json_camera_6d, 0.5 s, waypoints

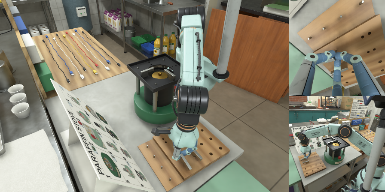R 124 202 656, 0 76 65, 52 -55 65, 1, tips 0 -13 145, 2 1 143, -9 6 145. Base. Camera 627, 0 -77 -64
{"arm": {"position": [0.124, 0.202, 0.656], "rotation": [-0.856, -0.337, 0.393, 0.518, -0.552, 0.653], "gripper": 0.001, "thumb": [0.000, -0.013, 0.145], "index": [0.002, 0.001, 0.143], "middle": [-0.009, 0.006, 0.145]}, "base": [0.000, 0.000, 0.000]}

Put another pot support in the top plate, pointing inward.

{"arm": {"position": [0.125, 0.158, 0.623], "rotation": [-0.832, -0.360, 0.422, 0.554, -0.536, 0.637], "gripper": 0.000, "thumb": [0.000, -0.002, 0.139], "index": [-0.006, -0.004, 0.138], "middle": [0.002, -0.005, 0.137]}, "base": [0.000, 0.000, 0.000]}
